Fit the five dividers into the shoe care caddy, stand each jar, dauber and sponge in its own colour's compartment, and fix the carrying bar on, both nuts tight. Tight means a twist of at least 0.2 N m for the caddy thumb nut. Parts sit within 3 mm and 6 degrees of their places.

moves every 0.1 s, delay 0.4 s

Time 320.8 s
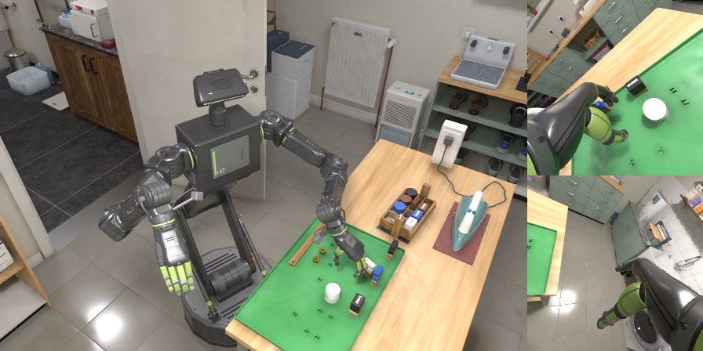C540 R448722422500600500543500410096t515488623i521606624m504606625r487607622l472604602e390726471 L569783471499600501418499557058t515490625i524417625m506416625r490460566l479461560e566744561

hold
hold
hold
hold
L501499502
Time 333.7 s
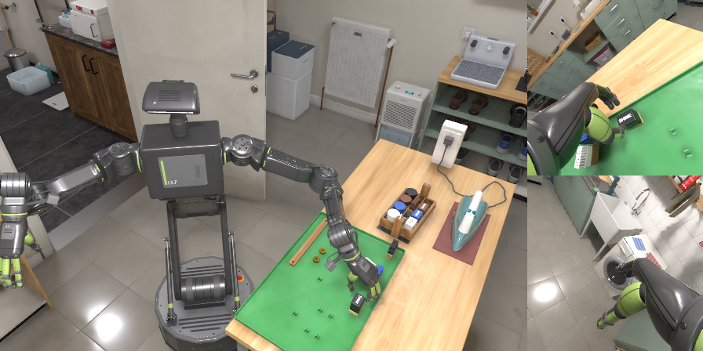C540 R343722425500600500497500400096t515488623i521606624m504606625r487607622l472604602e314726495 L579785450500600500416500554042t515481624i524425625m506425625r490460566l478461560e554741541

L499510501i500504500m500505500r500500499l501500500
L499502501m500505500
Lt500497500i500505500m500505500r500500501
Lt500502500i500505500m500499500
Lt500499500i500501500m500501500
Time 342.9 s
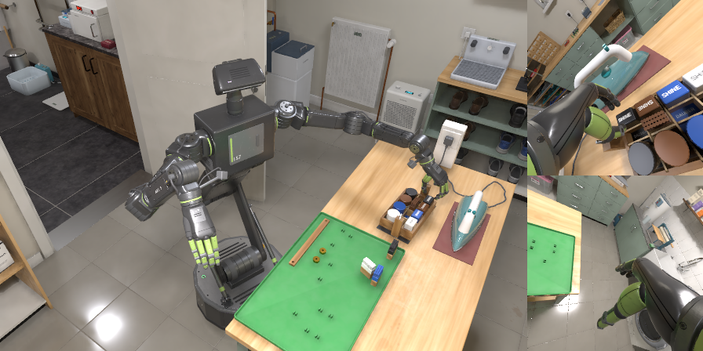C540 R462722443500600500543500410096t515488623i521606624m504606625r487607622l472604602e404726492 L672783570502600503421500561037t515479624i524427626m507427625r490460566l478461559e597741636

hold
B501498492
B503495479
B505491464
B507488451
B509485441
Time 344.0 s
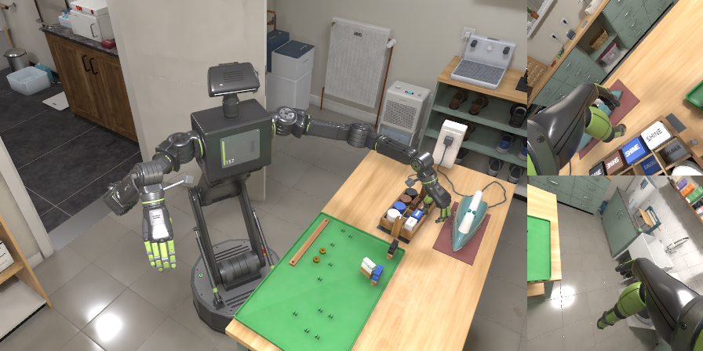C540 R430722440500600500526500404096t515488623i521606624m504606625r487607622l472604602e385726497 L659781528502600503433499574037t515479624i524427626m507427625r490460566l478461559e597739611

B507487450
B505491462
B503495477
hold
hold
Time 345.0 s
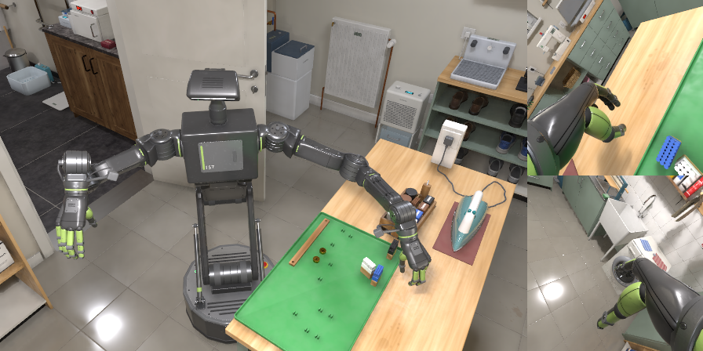C540 R375722449500600500496500400096t515488623i521606624m504606625r487607622l472604602e346726519 L620781464503600503458499591037t515479624i524427626m507427625r490460566l478461559e584739557

hold
hold
hold
L494499505500507500500t500499500i500502500m499501500
L489499509499515500500t500495499i500504499m499503499r500500499l501500499
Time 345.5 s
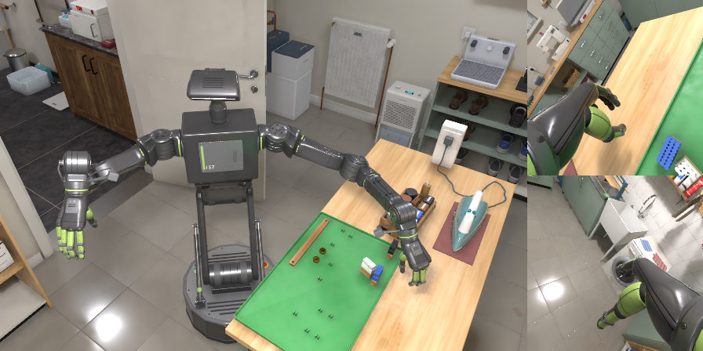C540 R375722449500600500496500400096t515488623i521606624m504606625r487607622l472604602e346726519 L620781464503600503458499591037t515479624i524427626m507427625r490460566l478461559e584739557

L488498512499518500500t500498500i500502500m500503500r499500500l501500500
L489498512500518500500t500496500i500503500m500502500r500500499
L488499511500518501500t500502500i500499500m500499500r500500501
L487500511500518501500t500501500i500499500m500501500
L488500511500518501500i500499500
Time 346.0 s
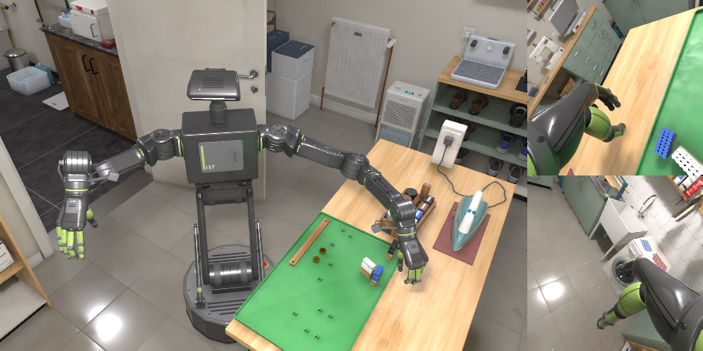C540 R375722449500600500496500400096t515488623i521606624m504606625r487607622l472604602e346726519 L616781467503600501475500597031t515476624i524430625m506429625r490460566l479461559e586740562

L488499511500518501500m500501500
L488499511499518500500
L488499512500518500500
L488499512500517501500
L488500511500517501500
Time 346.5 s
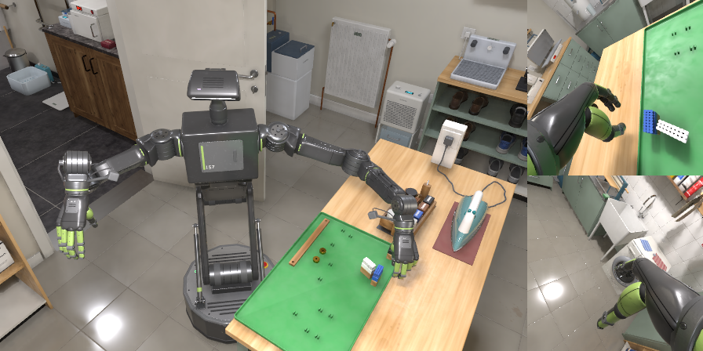C540 R375722449500600500496500400096t515488623i521606624m504606625r487607622l472604602e346726519 L610781473502600501510499600031t515477624i524430625m506431625r490460567l479461559e588740567

L488500511500518501500
L487500511501518501500
L487500511501518500500
L488499511500518500500
L488499511500518501500
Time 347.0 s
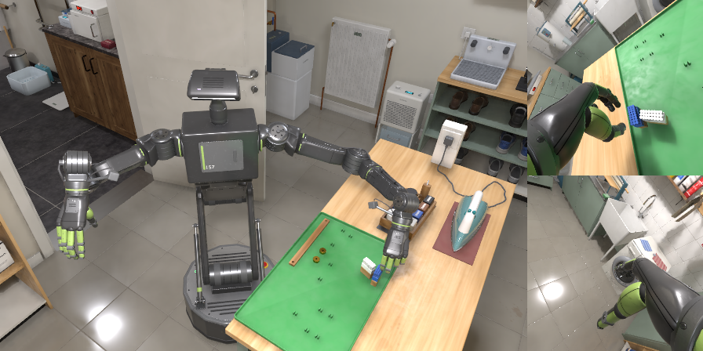C540 R375722449500600500496500400096t515488623i521606624m504606625r487607622l472604602e346726519 L604782478502600499539500592032t515477624i524430625m506430625r490460567l479461559e588741569

L488499511501518501500
L488499511501517500500
L489500510500515500500e500498496
L493500507500509501500
hold
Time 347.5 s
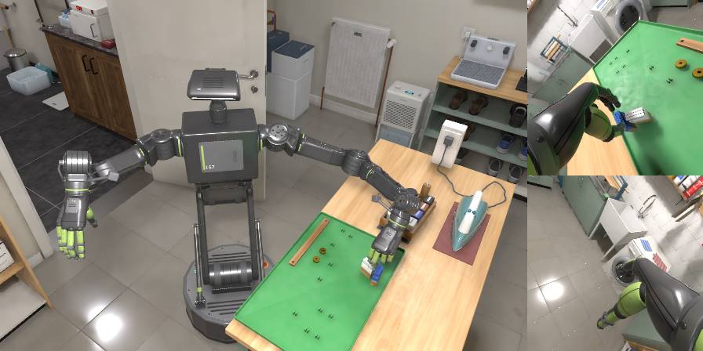C540 R375722449500600500496500400096t515488623i521606624m504606625r487607622l472604602e346726519 L597782484500600500571500570032t515477624i524430625m506430625r490460567l479461559e587742567

L499499501500501500500
hold
hold
L499508501501499500500
L499518501501499499500t500495500i500506500m500505500
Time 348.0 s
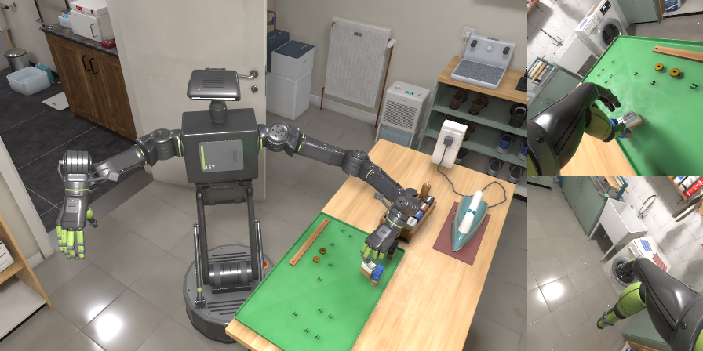C540 R375722449500600500496500400096t515488623i521606624m504606625r487607622l472604602e346726519 L594782487499600500581500559032t515477624i524430625m506430625r490460567l479461559e587741567

L500521501t500498500i500502500m500501500r500500499
L500517501t500494499i500503499m500502499r500500498l500500499
L499509501t500496500i500505500m500504500r500500499l500501500
L499502501i500504500
Lt500498501i500504501r500500501l500500501
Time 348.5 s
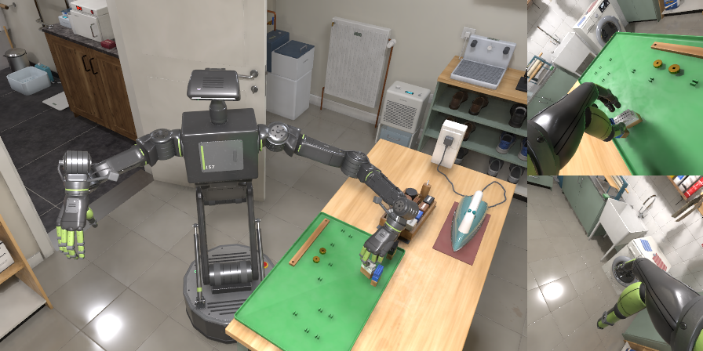C540 R375722449500600500496500400096t515488623i521606624m504606625r487607622l472604602e346726519 L594788487500600501580499559027t515474624i524433626m506433625r490460567l479461559e587743566

Lt499497500i500502500m500504500
Lt500498499m500501499
Lt500494498i499503498m500502499r500500498l500500498
Lt501490497i499505498m500503498r500500497l501500497
Lt501490497r500500497
L499497501i499505499m500505499r500500497l501499497
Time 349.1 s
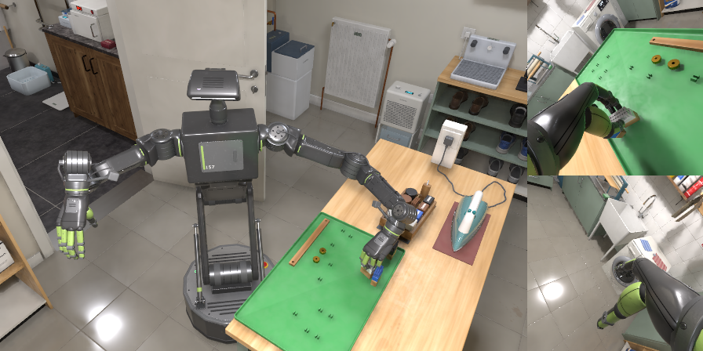C540 R375722449500600500496500400096t515488623i521606624m504606625r487607622l472604602e346726519 L594792487500600501580499559018t515470625i524438626m506438625r490460566l479461560e587744566

L499488501r500500497
L499477501r500500497l500500498
L499464501i499506498r500500497l500500498
L499456501
L499458502r500499497l500499498
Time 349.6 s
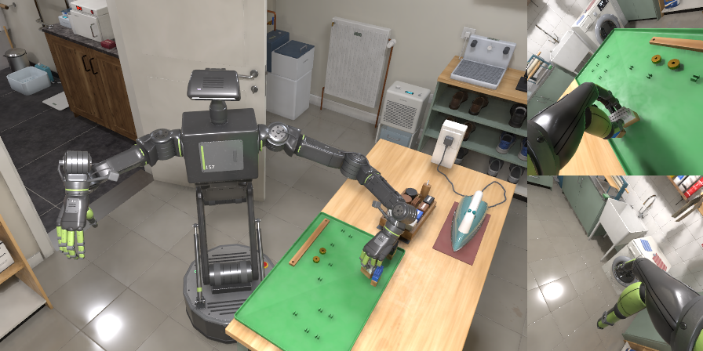C540 R375722449500600500496500400096t515488623i521606624m504606625r487607622l472604602e346726519 L594791487500600501580499559016t515469624i523438625m506438625r490460562l479460556e587744566

L499465502
L499479501
Lt501490498i500505499r500499499l500499499
hold
hold
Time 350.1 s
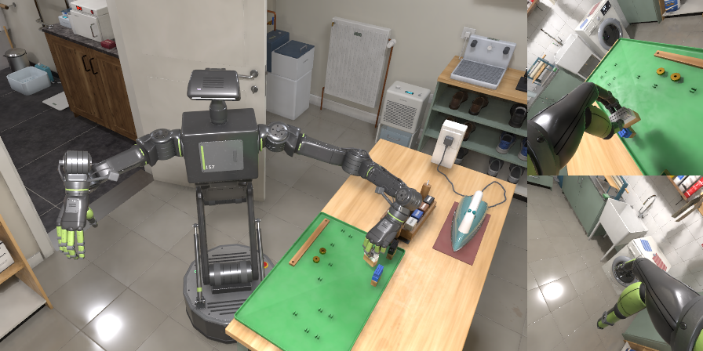C540 R375722449500600500496500400096t515488623i521606624m504606625r487607622l472604602e346726519 L594773487501600501580499560016t515469624i523439625m506438625r490460559l479460553e587739565

Lr499499499l500499499
hold
B498499505
B494496518
B488492536
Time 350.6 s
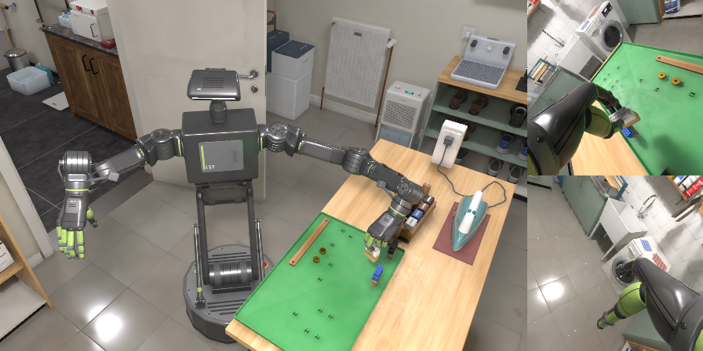C540 R375722449500600500496500400096t515488623i521606624m504606625r487607622l472604602e346726519 L594768487501600501580499560016t515469624i524438626m506438625r490458557l478458551e587737564

B484489551
B481487558
B482487556
B485489547
B490493532
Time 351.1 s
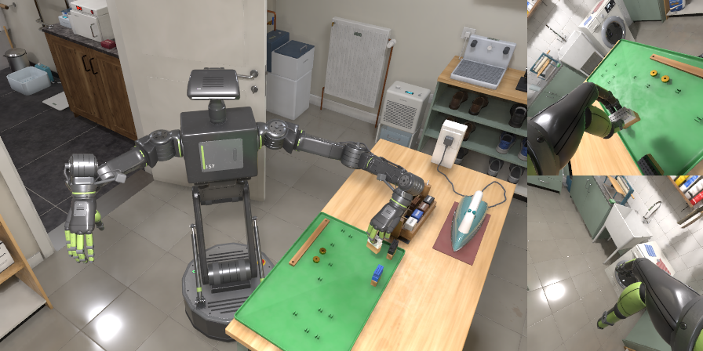C540 R387722445500600500506500400096t515488623i521606624m504606625r487607622l472604602e350726512 L600769505500600501574499567016t515469624i524438626m506438625r490458556l478458551e586737582

B495497513
hold
hold
hold
hold
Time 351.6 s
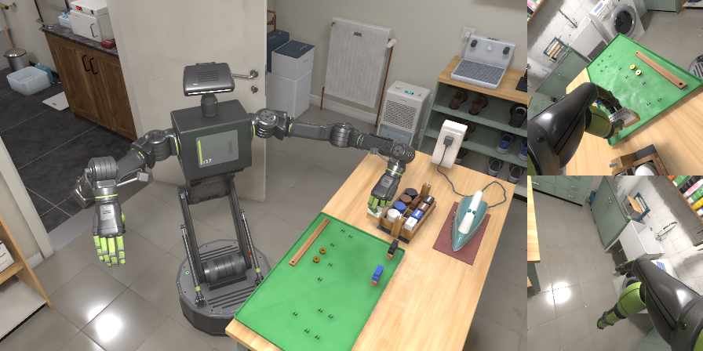C540 R402722443500600500521500402096t515488623i521606624m504606625r487607622l472604602e357726503 L605768533500600501563499577016t515469624i524438626m506438625r490458556l478458551e580737606

hold
hold
hold
hold
hold
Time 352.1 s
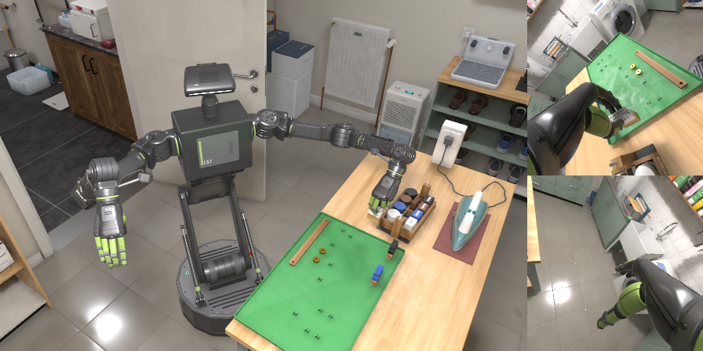C540 R402722443500600500521500402096t515488623i521606624m504606625r487607622l472604602e357726504 L605768533500600501563499577016t515469624i524438626m506438625r490458556l478458551e580737606

L505494503500492500500
L510490505500484500500
L512488506499482500500t502490497m499505497r500499500
L513489505499481500500
L513489504500481500500
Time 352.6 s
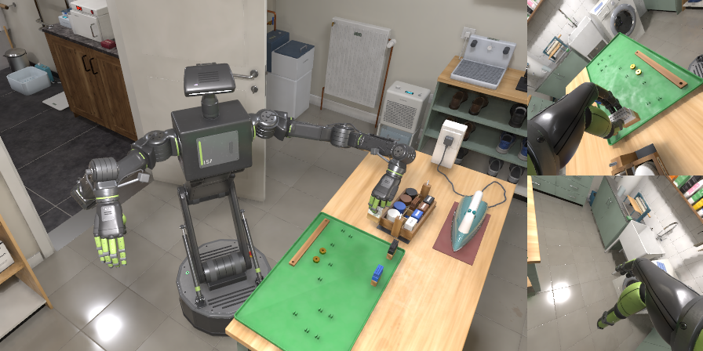C540 R402722442500600500520500402096t515488623i521606624m504606625r487607622l472604602e357726504 L606768533500600501560499580016t515469624i524438626m506438625r490458556l478458551e580737607

L513489505500481500500
L512488505499481500500m500504499
L512488505500481500500
L512488505500481499500
L513489505500481499500
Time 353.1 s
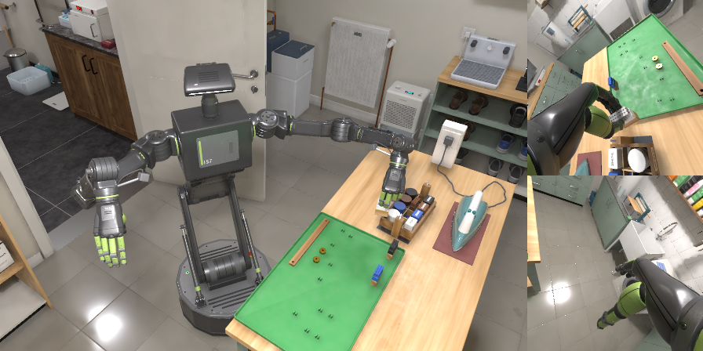C540 R402722443500600500520500402096t515488623i521606624m504606625r487607622l472604602e357726504 L614762535500600501527499596016t516469624i524438626m506439624r490457556l478458551e580735614

L513489505500482500500
L512489505499482500500
L512491505499481500500
L512492505500481500500
L512493505500481499500
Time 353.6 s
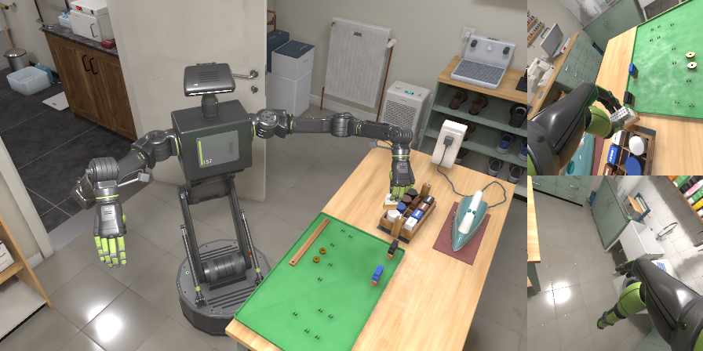C540 R402722443500600500520500402096t515488623i521606624m504606625r487607622l472604602e357726504 L621757537500600501495499600016t516469624i524438626m506438625r490457556l478458551e580733618

L512496505500481499500
L512499505500482500500
L513503504500482500500
L513509504500481500500
L512517504500481500500
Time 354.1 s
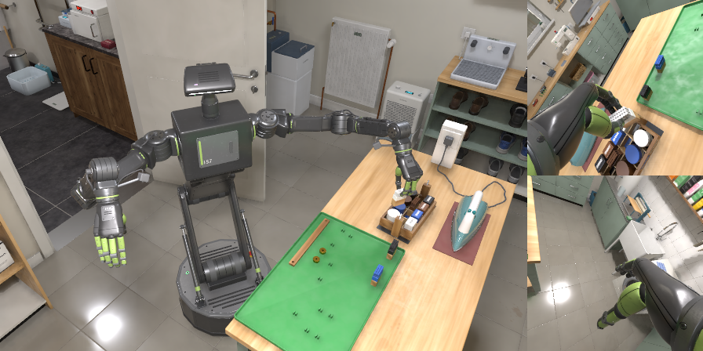C540 R402722443500600500520500402096t515488623i521606624m504606625r487607622l472604602e357726504 L628754540500600500459500591016t516469624i524438626m506438625r490457556l478458551e580731621

L511530504500483499500
L509541504500486499500
L505542503500491500500t500491497i499506498
L502537502500496500500
L500521501
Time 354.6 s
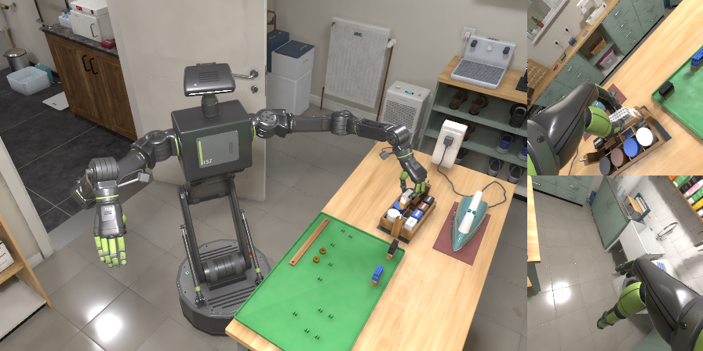C540 R402722443500600500520500402096t515488623i521606624m504606625r487607622l472604602e357726504 L636762542500600500428500569016t516469624i524438626m506438625r490457556l478458551e580732622

L499505501
L499498501
hold
L499499500
L499503500500500499500
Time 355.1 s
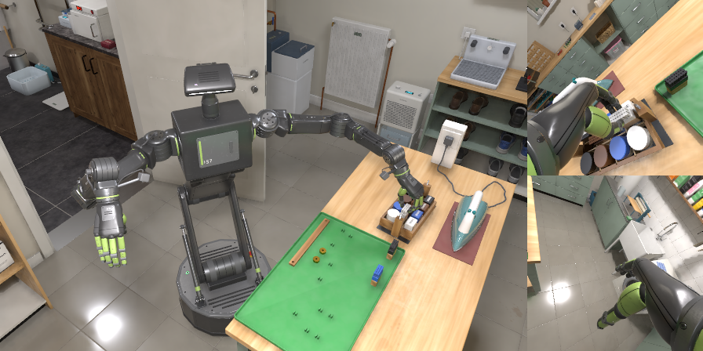C540 R402722443500600500520500402096t515488623i521606624m504606625r487607622l472604602e357726504 L638778543500600501422500563016t515469624i524439625m506438625r490457556l478458551e579735623

L499506501500500498500
L499507502
L499506501
L499503501
hold
hold
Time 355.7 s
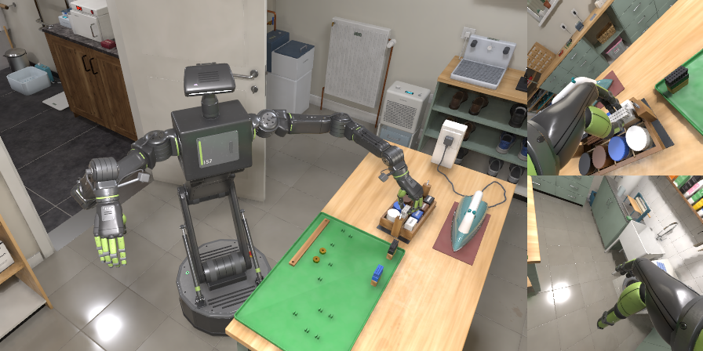C540 R402722443500600500520500402096t515488623i521606624m504606625r487607622l472604602e357726504 L638781543502600501422501563016t515469624i524439625m506438625r490457556l478458551e579735624

hold
L499504500e500497500
L499510500e499499501
L499512501499500499500
L499512501t501493499i499504499m500503499
L499506501t500498500i500501500m500501500
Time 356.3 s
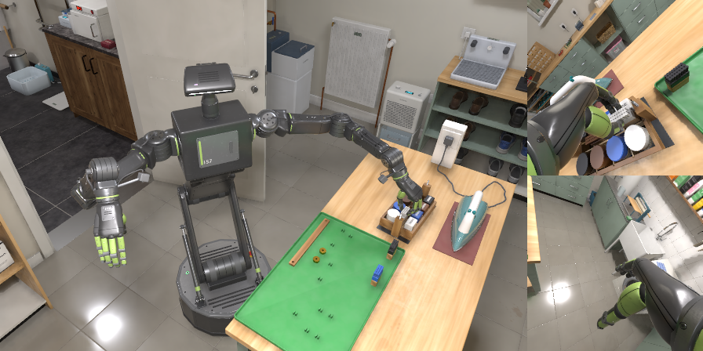C540 R402722443500600500520500402096t515488623i521606624m504606625r487607622l472604602e357726504 L638783543502600500422501563016t515469624i524439625m506438625r490457556l478458551e579735624

Lt500501500i500499500m500499500
Lt500503500i500497500m500497500
L499499501
Lm500498500
Li500497500m500498500r500500503l500500502
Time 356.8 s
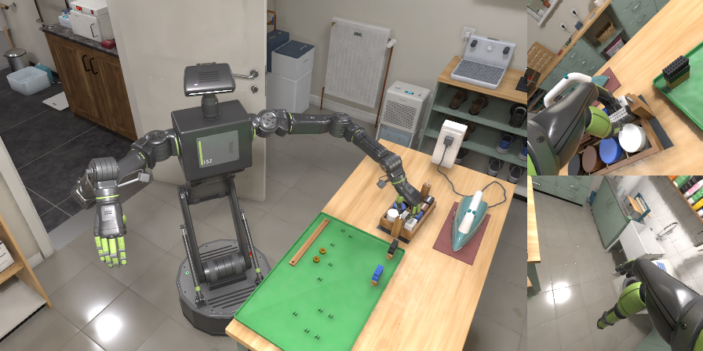C540 R402722443500600500521500402096t515488623i521606624m504606625r487607622l472604602e357726504 L638788543502600500422502563017t515470624i524438626m506438625r490457556l478458551e579736625

Lr500500504l501502505
Lr500504505l501503506
Lm500499500r500502505l500501503
Lr500500503l500500502
Lr500499503l500500502
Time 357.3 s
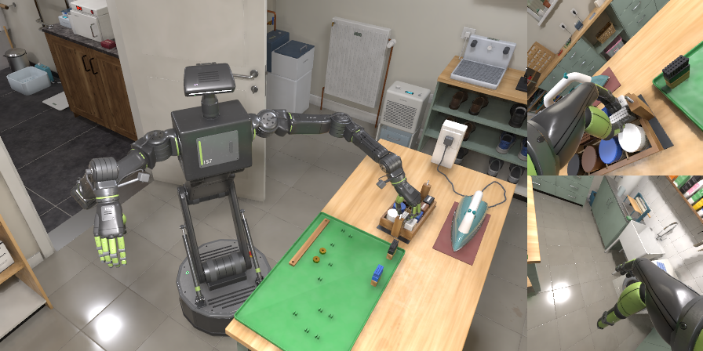C540 R402722443500600500520500402096t515488623i521606624m504606625r487607622l472604602e357726504 L638789543503600500422502563023t515473624i524435626m506435625r490457557l478458551e579736625

Lr500500502
L498496500
L497482499r500501501l501500501
L496466495t500503500i500497500m500497500
L490459486r500500501l501501501
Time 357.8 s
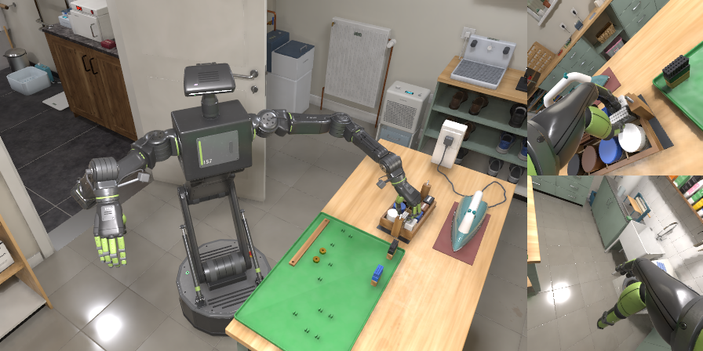C540 R402722443500600500520500402096t515488623i521606624m504606625r487607622l472604602e357726504 L638789543503600500422502563025t515473624i524433626m506433625r490459564l478460558e579736625

L483461475500499501500
L477472465
L474485457501498500500
L472497454501498500500
L472505455500498501500
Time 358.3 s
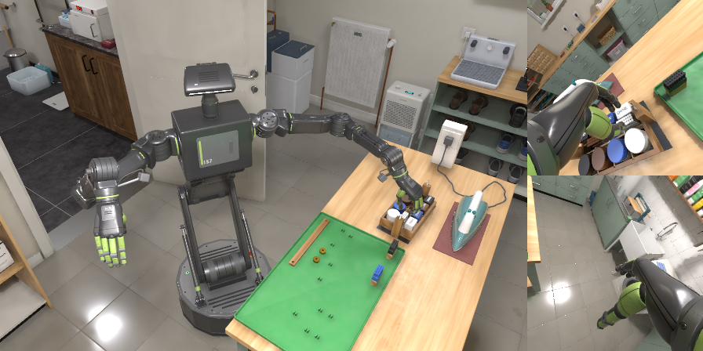C540 R402722443500600500520500402096t515488623i521606624m504606625r487607622l472604602e357726504 L635775538503600500422502563030t515475624i524431626m506431625r490460566l479461559e580735620

L472510456
L473513456500498501500e492505460
L473514456e489506458
L473513456500498500500e485508458
L472515456e483505457
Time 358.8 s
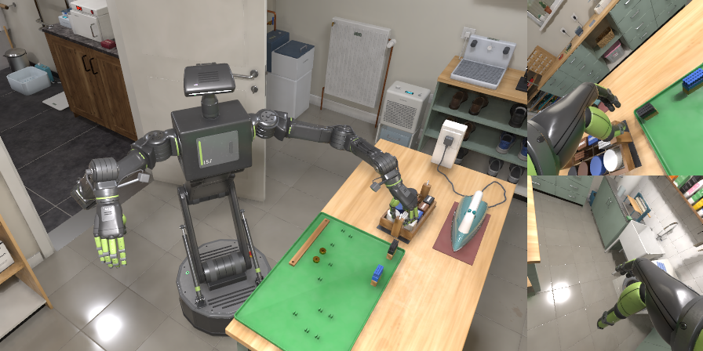C540 R402722442500600500521500402096t515488623i521606624m504606625r487607622l472604602e357726504 L621771514501600500420501560031t515476624i524430626m506430625r490460566l479461560e578740599

L474514457500498500500
L478512464
L483508473499499500500
L491504487
L497500498
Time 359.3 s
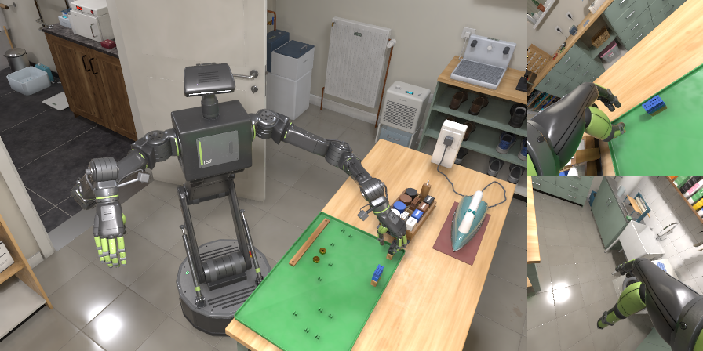C540 R402722443500600500520500402096t515488623i521606624m504606625r487607622l472604602e357726504 L607779489500600501418500557031t515476624i524430626m506430625r490460566l479461560e570743576

hold
hold
hold
hold
L500509501
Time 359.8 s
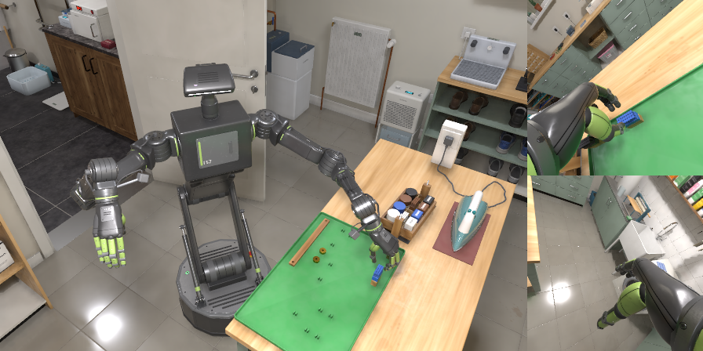C540 R402722443500600500521500402096t515488623i521606624m504606625r487607622l472604602e357726504 L601782479500600500417500556031t515476624i524430626m506430625r490460566l479461560e566743569

L501518500t500494500i500507500m500506500
L501519501t500498500i500502500m500501500
L500515501500501500500t500493499i500504499m500503499r500500499l500500499
L500509501t500496500i500506500m500505500r500501500l500499500
L500503501500500500500i500505500m500504500r500500501l500500501
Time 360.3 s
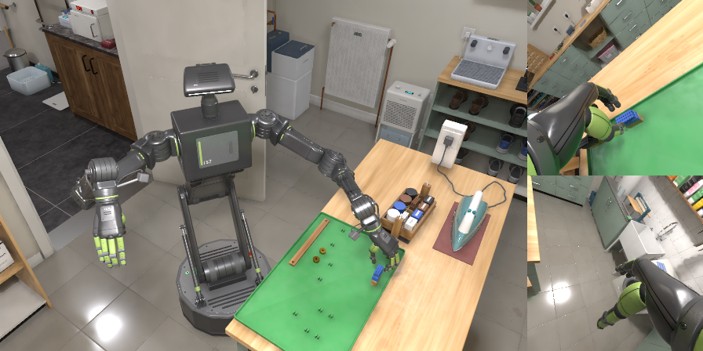C540 R402722443500600500520500402096t515488623i521606624m504606625r487607622l472604602e357726504 L601785479500600500417500556030t515476624i524430626m506430625r490460566l479461560e566744569

Lt500501500i500505500m500504500r500500501l500500501
Lt500499500i500502500m501500500
Lt501494498i499503499m500502499r500500498l500500499
Lt501488497i499504498m500503498r500500497l501500497
Lt501488497i499505498m499504498r500500497
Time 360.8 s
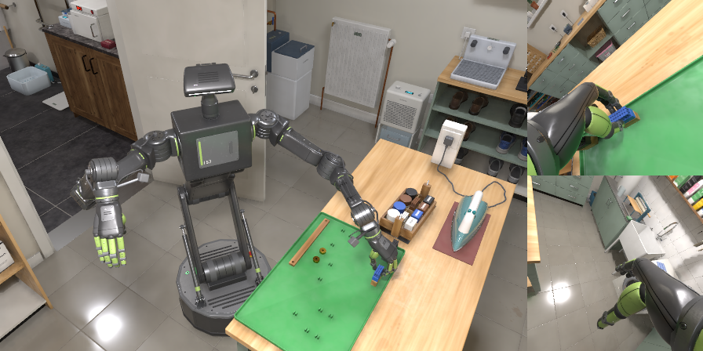C540 R402722443500600500520500402096t515488623i521606624m504606625r487607622l472604602e357726504 L601791478500600501418500557018t515471624i524438626m506437625r490460566l479461560e565747568

Li499506498r500500497l501499497
L500496502m500505499r500500497l501500497
L502485505r500500497l500500498
L505472510r500500497l500500498
L511466521
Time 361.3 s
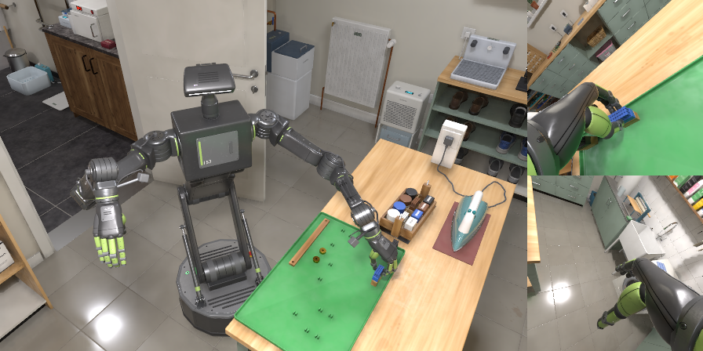C540 R402722443500600500520500402096t515488623i521606624m504606625r487607622l472604602e357726504 L601791478500600501418500557016t515469624i524438625m506438624r490460563l479461557e565747568

L517466531500501500500r500499497l500499498
L522468537
L524472540500501500500
L524474541500501500500r500499499l500499498e515488532
L524474541500501500500
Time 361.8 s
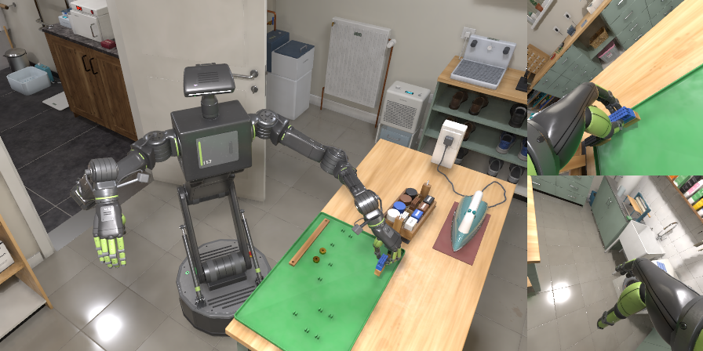C540 R402722442500600500521500402096t515488623i521606624m504606625r487607622l472604602e357726504 L606778486501600500418500557016t515469624i524438625m507438625r490460559l479460554e570743576

L524473540500501500500
L523474540r499499499
L523475540500501500500
L524476541
L525478542500501500500
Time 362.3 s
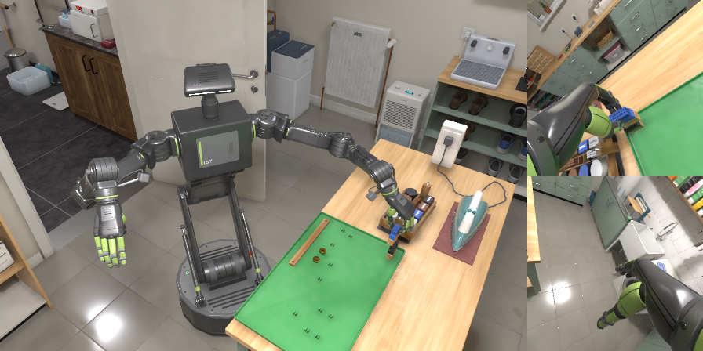C540 R402722443500600500520500402096t515488623i521606624m504606625r487607622l472604602e357726504 L618765506501600500419501558016t515469624i524438625m507438625r490459557l478459551e577738591

L525482543500501500500
L525489544
L526498544500501499500
L524512540
L520525535500501500500
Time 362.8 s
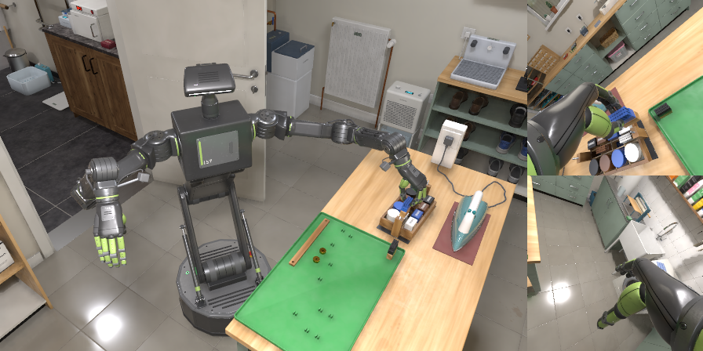C540 R402722443500600500520500402096t515488623i521606624m504606625r487607622l472604602e357726504 L633752531501600500420500560016t515469624i524438625m507438625r490458556l478459551e580732609

L515537526
L509543516
L504542508500500499500
L502535504
L500520502
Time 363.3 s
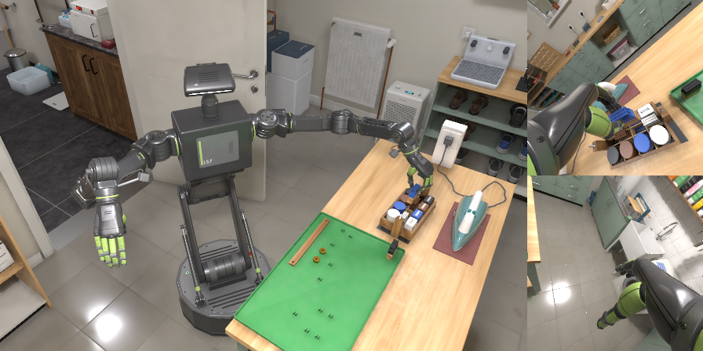C540 R402722443500600500520500402096t515488623i521606624m504606625r487607622l472604602e357726504 L646762551501600500421500561016t515469624i524438625m507438625r490458556l478459551e579731624

L499505501
L498498501
L498498501
hold
hold
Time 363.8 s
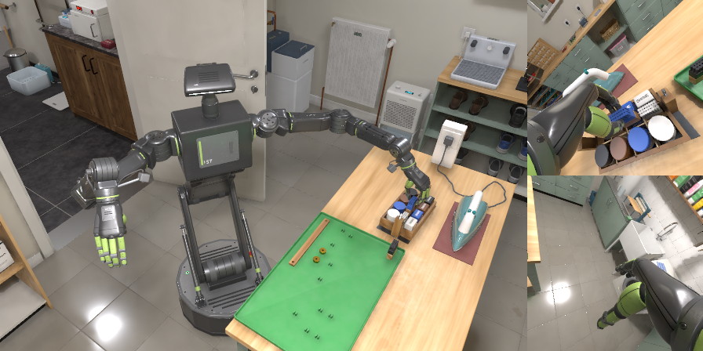C540 R402722443500600500521500402096t515488623i521606624m504606625r487607622l472604602e357726504 L648778554501600500421501561016t515469624i524438625m507438625r490458556l478459551e579733627

hold
L498498500
hold
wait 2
L499503501
L499508502501500499500
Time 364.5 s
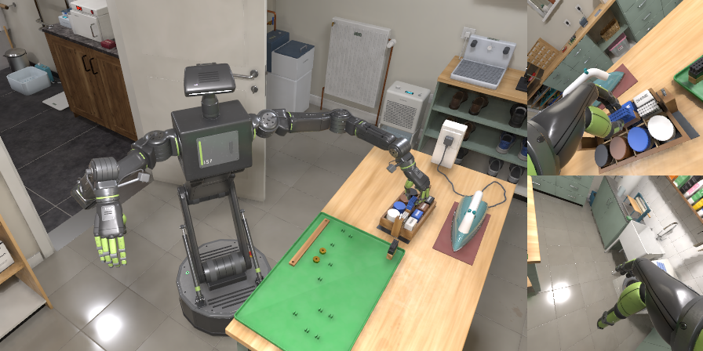C540 R402722443500600500520500402096t515488623i521606624m504606625r487607622l472604602e357726504 L647778553501600500421501561016t515469624i524438625m507438625r490458556l478459551e579733627

L499510502
L499507501
L498503501
L498500501
hold
hold
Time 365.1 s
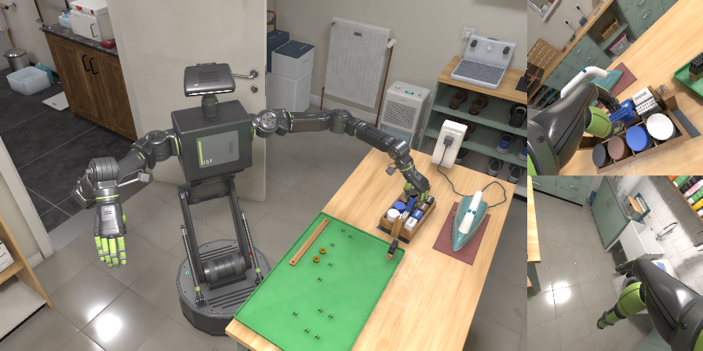C540 R402722443500600500520500402096t515488623i521606624m504606625r487607622l472604602e357726504 L647781554502600501421501561016t515469624i524438625m507438625r490458556l478459551e579733628

L499504500
L499510500501500499500
L499512501
L499510501t501492498i500504499m499504498r500499500
L499506501t500497500i500501500m500501500
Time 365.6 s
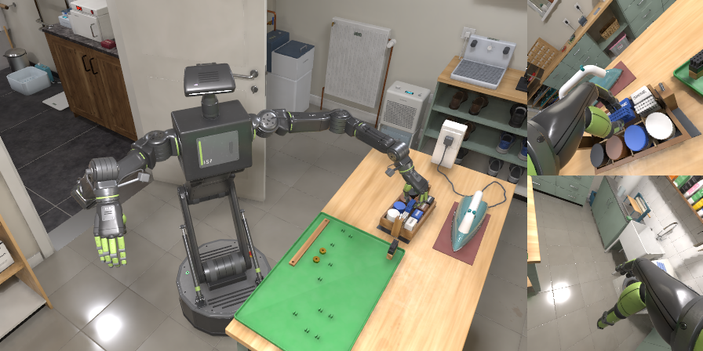C540 R402722443500600500520500402096t515488623i521606624m504606625r487607622l472604602e357726504 L647784554502600501421501561016t515469624i524438625m507438625r490458556l478459551e579733628

Lt500501500i500499500m500499500r500501500
Lt500503500i500497500m500497500r500501500
Li500497500m500497500
hold
Li500498500m500498500r500500503l500500502
